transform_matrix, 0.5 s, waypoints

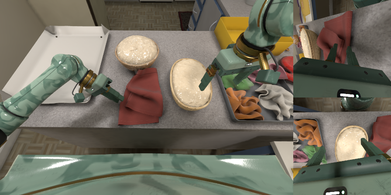R 355 -233 180, 0 0 -100, -21 98 0, 110. L 371 118 47, -19 -68 -70, 19 68 -71, 29. Base. Head 0 60. Camera 119 0 499, 50 0 -87, 0 -100 0
right matrix: -0.979 -0.205 0.001 0.355 -0.205 0.979 0.003 -0.233 -0.001 0.003 -1.000 0.180; gripper: 0.110
left matrix: -0.964 0.186 -0.192 0.371 0.267 0.679 -0.684 0.118 0.003 -0.710 -0.704 0.047; gripper: 0.029
base: 0.000 0.000 0.000
head: 0.002 1.049

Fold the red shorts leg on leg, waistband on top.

left matrix: -0.964 0.185 -0.191 0.370 0.266 0.680 -0.684 0.101 0.003 -0.710 -0.705 0.030
